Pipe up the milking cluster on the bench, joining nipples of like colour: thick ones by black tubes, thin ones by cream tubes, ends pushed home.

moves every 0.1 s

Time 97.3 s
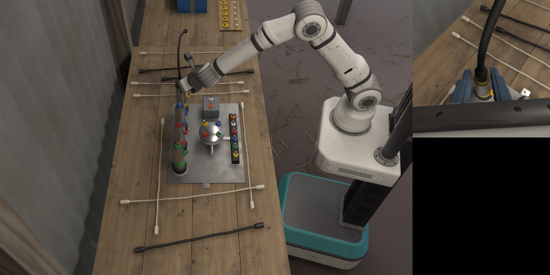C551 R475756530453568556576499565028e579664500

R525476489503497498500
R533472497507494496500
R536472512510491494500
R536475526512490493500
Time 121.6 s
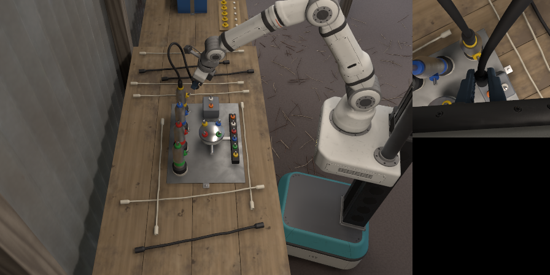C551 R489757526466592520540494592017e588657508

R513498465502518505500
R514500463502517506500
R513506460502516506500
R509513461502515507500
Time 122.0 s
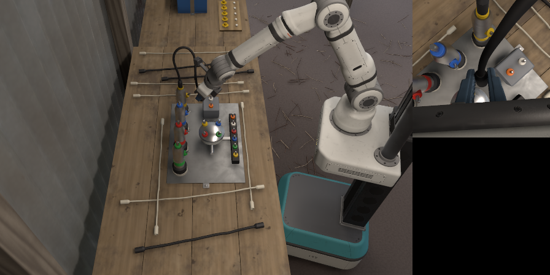C551 R495759510465588532561496579017e592655499

R501525474501514506500
R496533487501512504500
R497533494500507502500
R502525494500503500500
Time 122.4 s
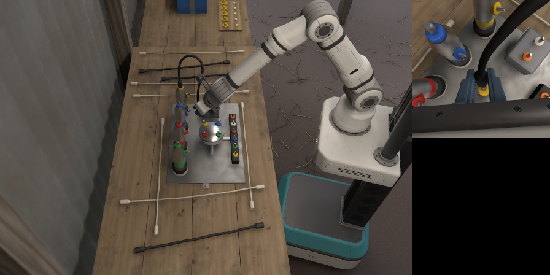C551 R494771504465586538572498569017e585660493

R504513496
hold
hold
hold
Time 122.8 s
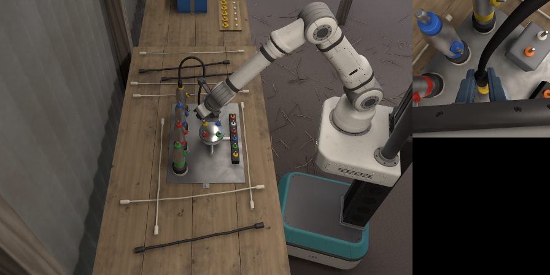C551 R495773504466586538573498569017e583661492

R501501501501500501500
R502504501
R503508499
R503509498
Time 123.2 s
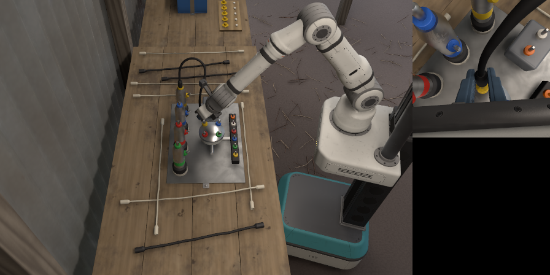C551 R496776504465585539573498569017e583662492

R503510497
R504511496
R504514496
R505516496
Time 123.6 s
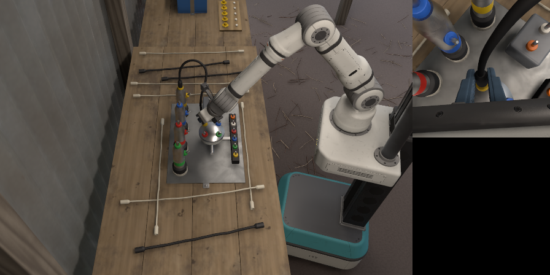C551 R496778503464584540573499568017e581663491

R506518495
R507520495
R506517495
R506516496
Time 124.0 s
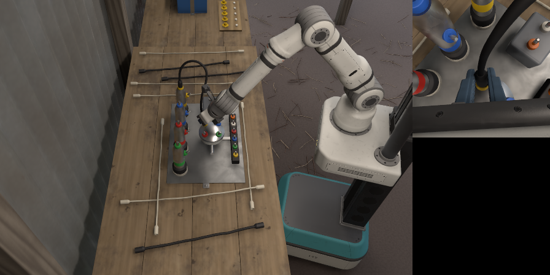C551 R497780502463583540573499569017e581663490

R504511497
R502506499
R501502500
R500499501
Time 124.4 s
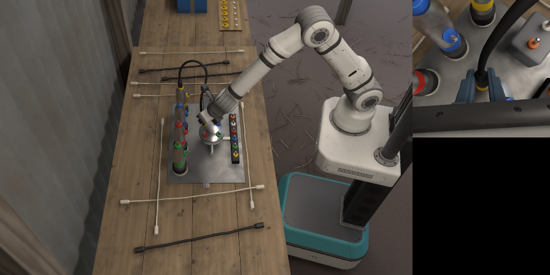C551 R497780502464585539573499569017e581663490

R500498501
hold
hold
R500498501500500501510
hold
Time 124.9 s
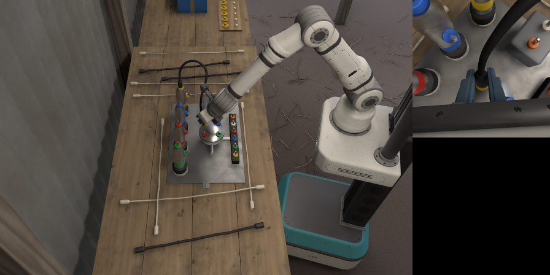C551 R497780502465585539573499569017e581663491

hold
hold
hold
hold
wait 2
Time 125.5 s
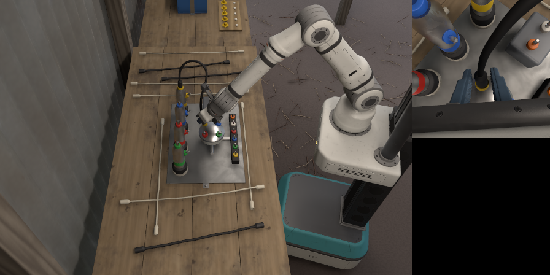C551 R496779503464585539573499569027e581663491

R505492494
R511483487500499499508
R519476476499497495500
R525477467497495491500
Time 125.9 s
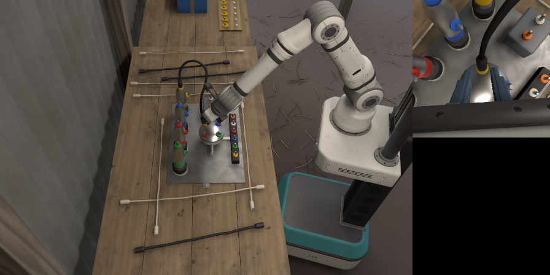C551 R502772495467587537571497571032e587659489

R527482459496493488500
R527487455496491486500
R525491454495490484500
R524495455495489484500
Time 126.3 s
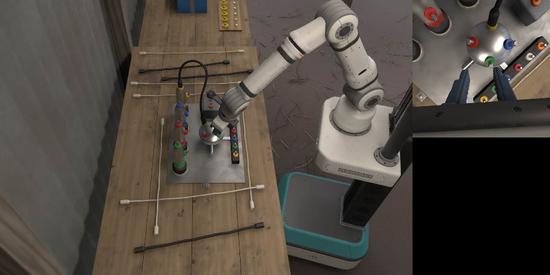C551 R513767477482594528559488580035e594655485

R522497457495489484500
R521498459495490484500
R519499461495490483500
R518500462495490483500
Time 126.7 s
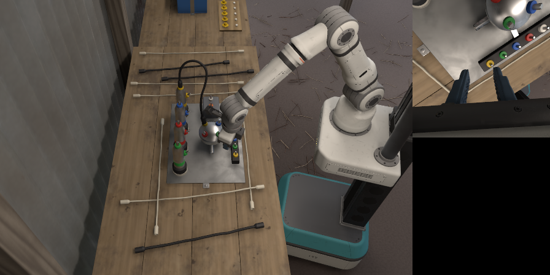C551 R522766459501598519542482589035e593657480

R518501462495490484500
R518502463495490484500
R517502463494490484500
R516503463494490484500
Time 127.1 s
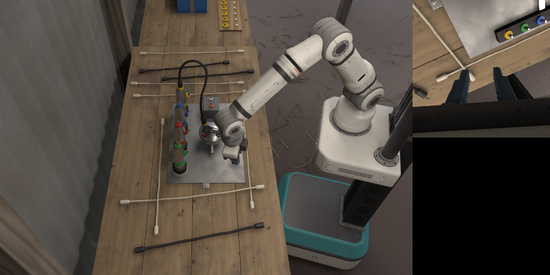C551 R530766443521597513524482595035e589662473

R516505463495490484500
R515506462495490484500
R515507461495490484500
R515509460495490484500
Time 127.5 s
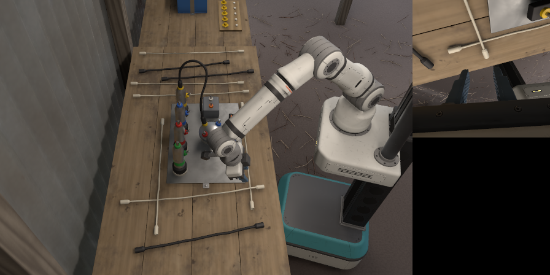C551 R536769427542590512504485599035e583671464

R514512458495490484500
R514514457495490484500
R515518455495491484500
R516521455495491485500
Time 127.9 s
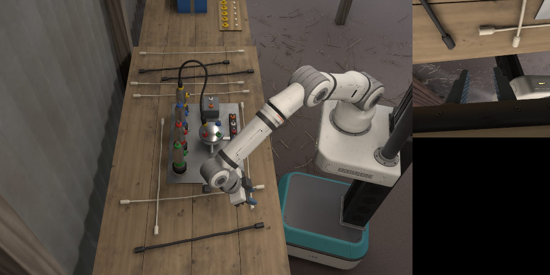C551 R542775408560579513487493599035e576687452

R515526462496492487500
R514530470497494490500
R510529482497496493500
R505525491
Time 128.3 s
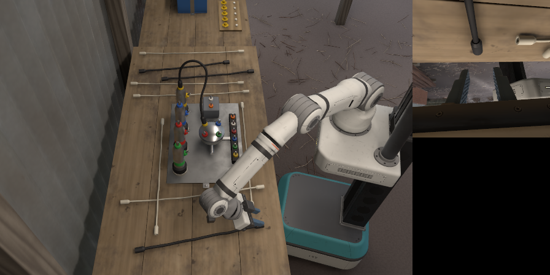C551 R547787397569571516478500598035e572706442

R502515497499500499500
hold
R500500500500500500500
hold
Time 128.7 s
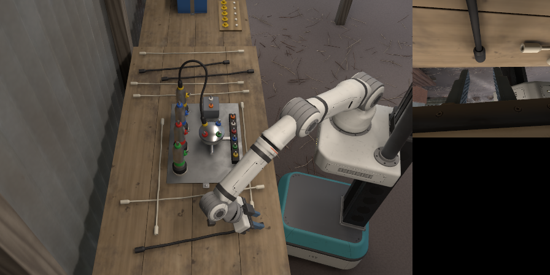C551 R548790396569571515478500598035e572709441

hold
R502508500
R503516500
R503517500
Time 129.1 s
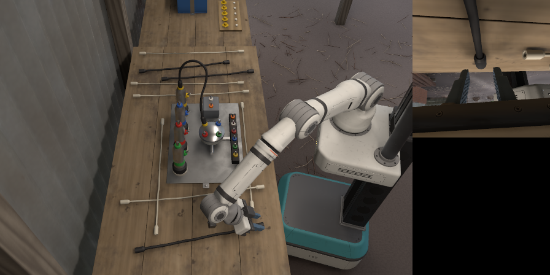C551 R548794396569571516478500598035e572710440

R502514500
R501512500
R500512500
hold
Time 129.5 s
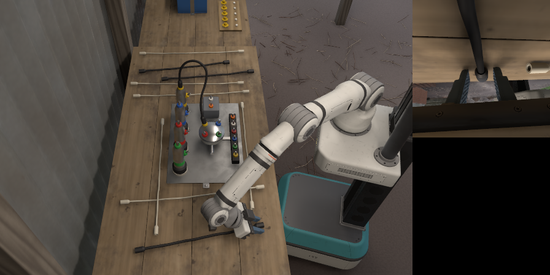C551 R549799396569571515478500598035e571714440

R500502501
R500501501500500500500
R500501501500500500464
hold
hold
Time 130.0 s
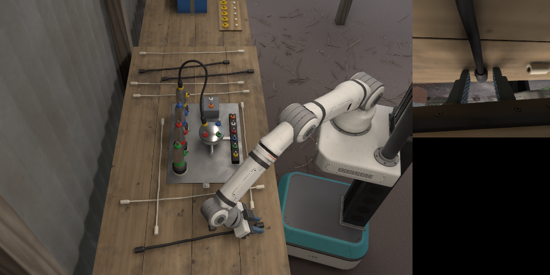C551 R549799397569571515478500598029e571714440

hold
hold
hold
hold
hold
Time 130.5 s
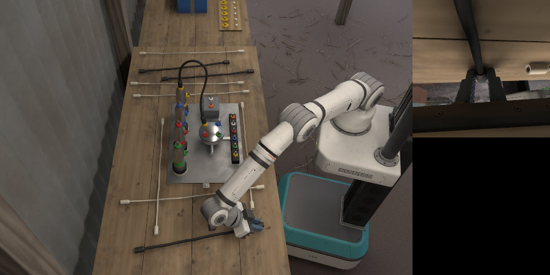C551 R549799397569571515478500598018e571714440

R500490500
R497478503
R490467512
R482463521
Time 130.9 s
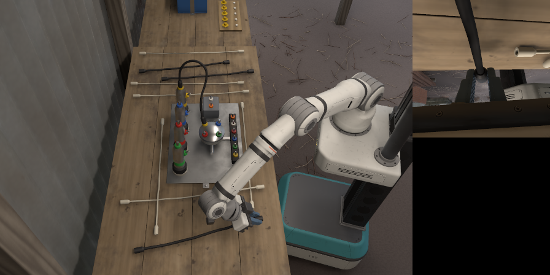C551 R546789400569571515478500598018e571709442

R477462526501500500500
R476464527502500502500
R480470524503500509500
R484477519505499515500
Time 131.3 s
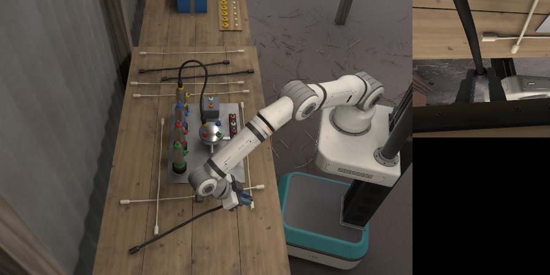C551 R537776411563576517479495598018e570699449

R486481516506499518500
R486484514507498518500
R486485514506498518500
R487486514506497518500
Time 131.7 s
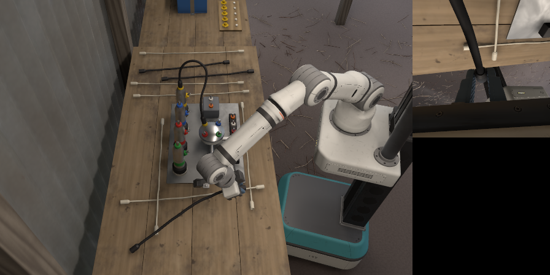C551 R531769417541588526480481596018e576687452

R488486513506497518500
R488487513505497519500
R487488513505496519500
R487488513505495518500
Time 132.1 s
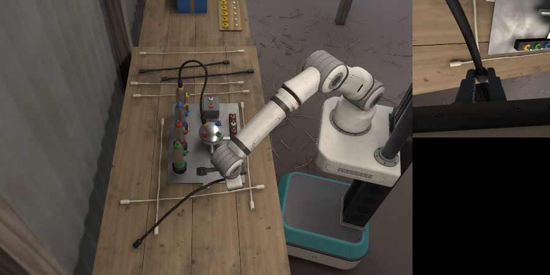C551 R525764423515593535482468593018e584676455

R487489512504495518500
R487489512504495518500
R487488513503494518500
R487489513502494518500
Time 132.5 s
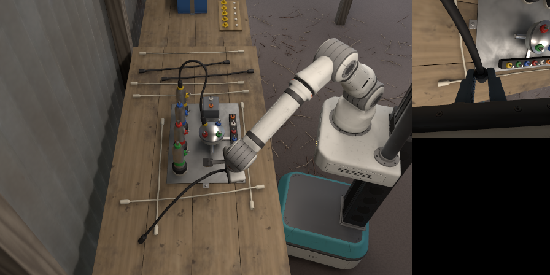C551 R520759428487591540484459590018e591668458

R487489514501493518500
R486489514500492518500
R486489514499492518500
R485489515498492517500
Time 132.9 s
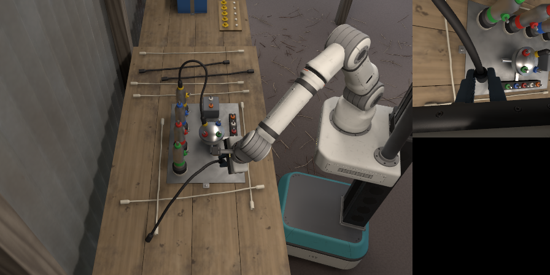C551 R514755434460584537486455588018e598660463

R484489515497491516500
R483489516495491516500
R483489517493490515500
R482489518491489513500
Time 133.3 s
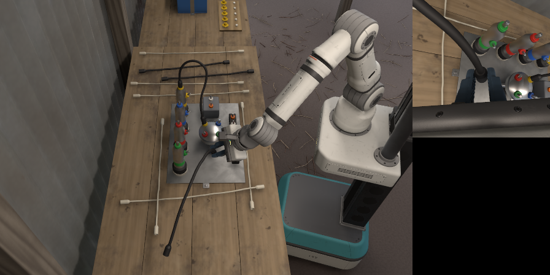C551 R506750441438575523483458589018e603654471

R481488519489489512500
R480487520488489510500
R479486521487489507500
R478485523486488504500
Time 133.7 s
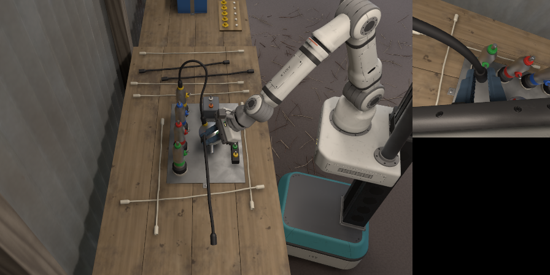C551 R497745450426568499473472592018e606649482

R476484526487487502500
R474484529488486501500
R470483531488485501500
R468485533489484501500
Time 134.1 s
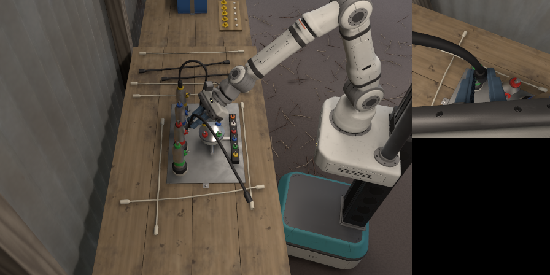C551 R485738463428564472454487588018e604649493

R469492536492485499500
R473502537494486496500
R482517531497488492500
R491528522499491490500
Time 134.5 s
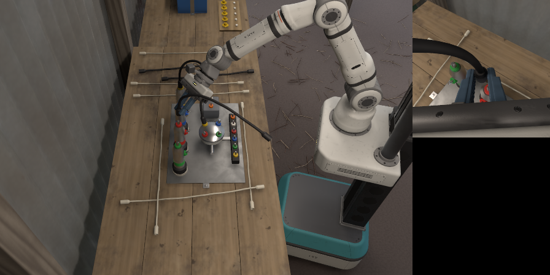C551 R475740476438565456439495579018e592655502

R497530511500495492500
R500524504500498496500
R501514501
hold
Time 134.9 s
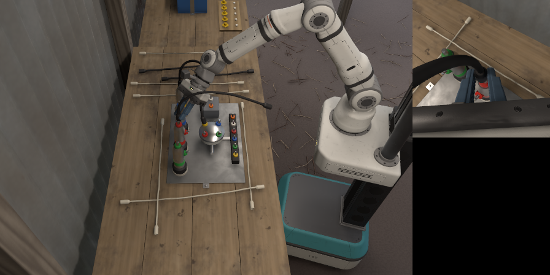C551 R475750479446570453435500576018e585660504

hold
hold
hold
hold
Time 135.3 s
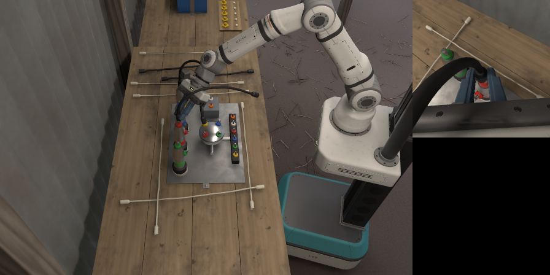C551 R475750479446570453435500576018e585660504

hold
hold
R499502501499500500500
R498504502
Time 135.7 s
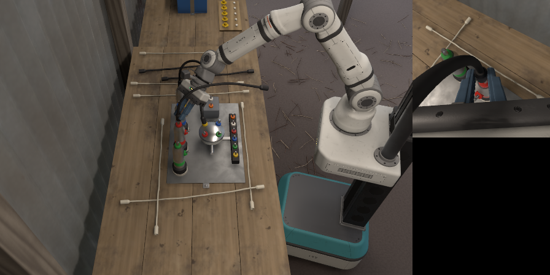C551 R474751480446569453435500576018e584660504

R498507502499500500500
R499509501
R500511500
R501512500
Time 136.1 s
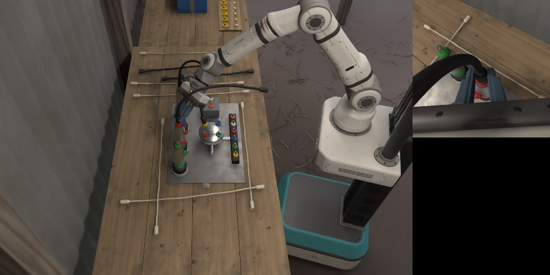C551 R474754480445569452435501576018e582661505

R500516500
R500519500
R500520500
R500523499
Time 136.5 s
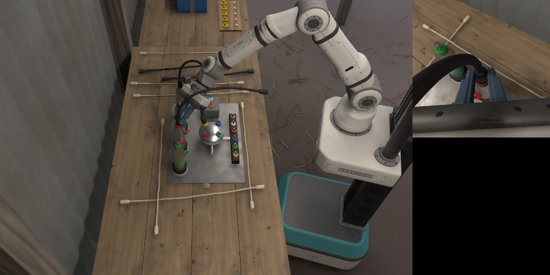C551 R474757480444567451435500576018e581663505

R500520499
R500519500
R500513500
R500506500
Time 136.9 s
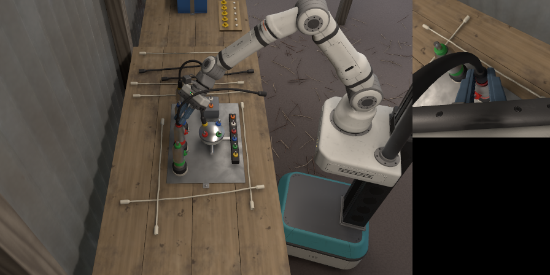C551 R474757480444567451435500576018e581663505

R500502500
R500498500
hold
hold
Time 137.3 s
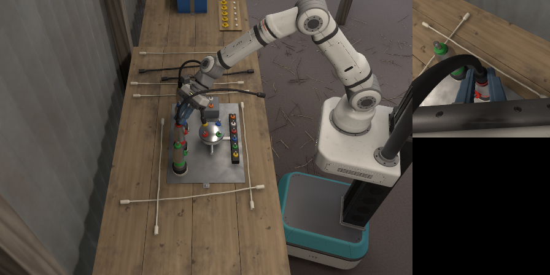C551 R474757480445569452435501576018e581662505

hold
hold
R500498500500500500510
hold
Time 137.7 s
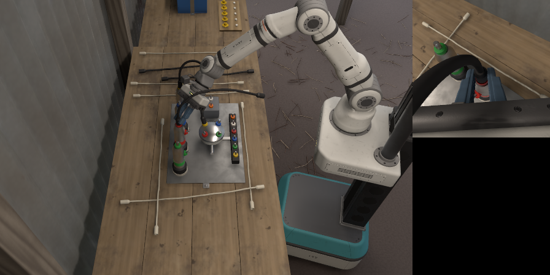C551 R474757480445569452435501576020e581662505

hold
hold
hold
hold
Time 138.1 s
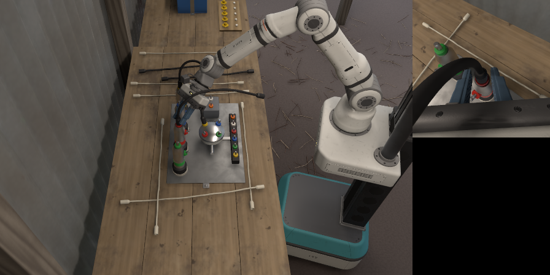C551 R474756480445569452435501576028e581662505

hold
hold
hold
hold
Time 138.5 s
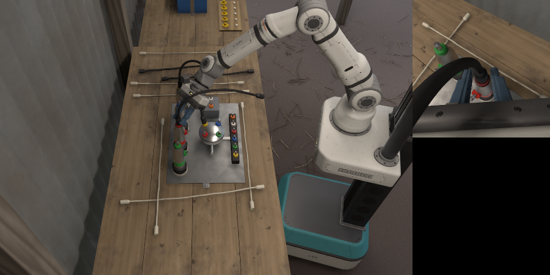C551 R474757480446569452435501576028e581662505

hold
hold
hold
hold
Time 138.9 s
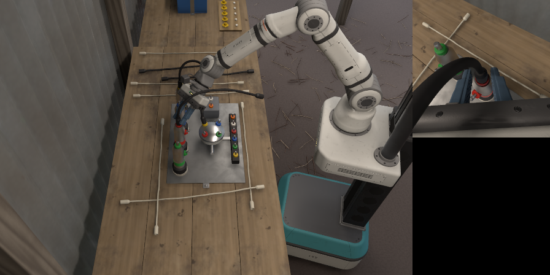C551 R474757480446569452435501576028e581662505

hold
hold
hold
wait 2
R507493505
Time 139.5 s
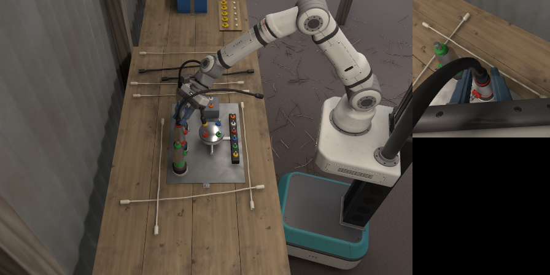C551 R474757480446569452435501576028e581662505

R513485510500500500512
R514470510
R510458504
R506450498
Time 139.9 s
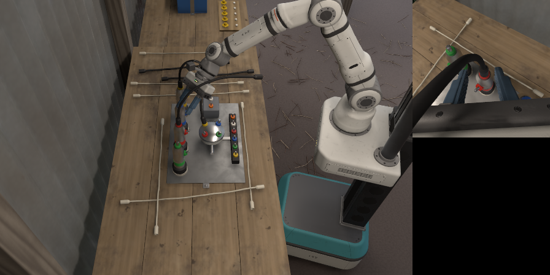C551 R479742483445569452435501576040e590656506

R503447495
R502446493500500502500
R501446492500501505500
R501446489500502505500
